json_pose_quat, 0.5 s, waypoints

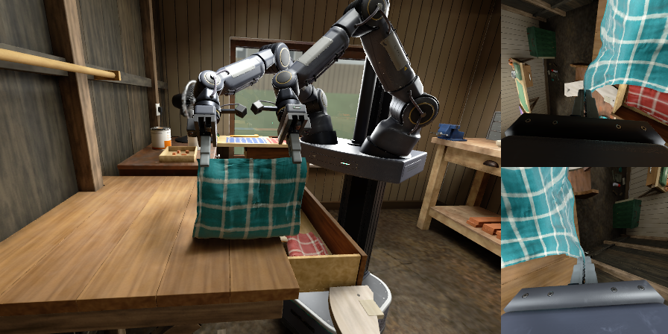R 736 14 1011, 37 56 -74, 42 62 67, 2. L 561 133 1021, 37 55 -75, -42 -62 -67, 2. Base. Camera 987 471 1156, -62 -73 -28, -77 64 4
{"right": {"position": [0.736, 0.014, 1.011], "rotation": [0.104, 0.273, 0.893, 0.343], "gripper": 0.002}, "left": {"position": [0.561, 0.133, 1.021], "rotation": [0.342, -0.893, 0.273, -0.103], "gripper": 0.002}, "base": [0.000, 0.000, 0.000]}

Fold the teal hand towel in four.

{"right": {"position": [0.729, 0.004, 1.004], "rotation": [0.107, 0.272, 0.892, 0.345], "gripper": 0.000}, "left": {"position": [0.555, 0.122, 1.014], "rotation": [0.343, -0.893, 0.273, -0.102], "gripper": 0.000}}
